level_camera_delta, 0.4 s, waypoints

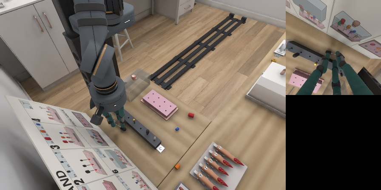R -117 537 309, 0 100 0, -89 0 -45, 26. Base. Camera 577, -3 78 63, 100 4 0

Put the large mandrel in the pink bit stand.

R500514500500500500500
